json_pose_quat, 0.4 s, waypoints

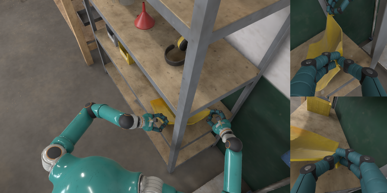R 610 -460 688, 83 40 -39, 54 -75 39, 0, tips 0 -5 143, 12 2 144, -12 8 146. L 495 -223 687, 42 -72 -55, -90 -25 -36, 0, tips 0 5 143, 12 -5 144, -12 -10 146. Camera -5 -294 1737, 51 17 -84, 26 -97 -4
{"right": {"position": [0.610, -0.460, 0.688], "rotation": [0.003, -0.753, -0.356, -0.554], "gripper": 0.000, "thumb": [0.000, -0.005, 0.143], "index": [0.012, 0.002, 0.144], "middle": [-0.012, 0.008, 0.146]}, "left": {"position": [0.495, -0.223, 0.687], "rotation": [0.140, 0.647, -0.597, 0.454], "gripper": 0.000, "thumb": [0.000, 0.005, 0.143], "index": [0.012, -0.005, 0.144], "middle": [-0.012, -0.010, 0.146]}}

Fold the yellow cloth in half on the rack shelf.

{"right": {"position": [0.607, -0.462, 0.691], "rotation": [0.003, -0.750, -0.355, -0.558], "thumb": [0.000, 0.006, 0.137], "index": [0.012, -0.005, 0.140], "middle": [-0.012, -0.006, 0.140]}, "left": {"position": [0.492, -0.225, 0.689], "rotation": [0.143, 0.644, -0.597, 0.457], "thumb": [0.000, 0.002, 0.142], "index": [0.012, -0.004, 0.145], "middle": [-0.012, -0.005, 0.144]}}
